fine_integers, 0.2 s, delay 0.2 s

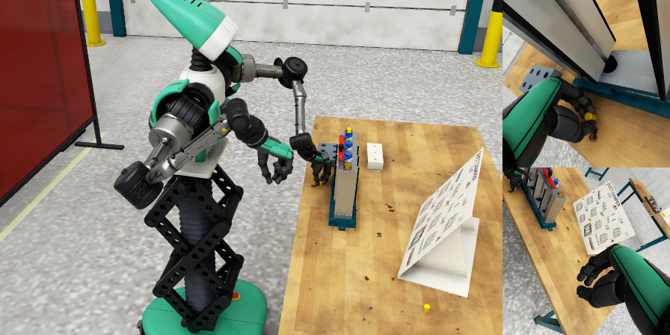R 313 -428 352, -2 -1 -100, 82 58 -2, 4, tips 15 37 124, 24 57 125, 6 56 125, -10 41 66, -21 39 60. L 412 157 15, -1 0 -100, -63 -78 0, 8, tips 15 -34 124, 24 -57 125, 6 -57 125, -10 -42 57, -22 -41 51. Base. Camera 467 -1554 1012, -16 86 -49, 98 18 0
31286,-42840,35195,-14421,-27764,195,431,1498,3722,12443,2354,5658,12544,644,5647,12491,-977,4068,6589,-2106,3875,5965,41241,15670,1476,29632,-10426,-144,759,1477,-3433,12429,2366,-5708,12509,594,-5677,12543,-967,-4193,5653,-2164,-4093,5125,0,0,0

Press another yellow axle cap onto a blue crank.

31291,-42837,35194,-14421,-27763,195,461,1494,3722,12446,2344,5719,12484,656,5707,12556,-980,4073,6589,-2081,3869,5968,41232,15640,4813,29576,-10559,-150,0,1643,-4741,12040,2219,-5024,12252,562,-5083,12269,-1068,-4284,5563,-2163,-4189,5034,-13,-10,4
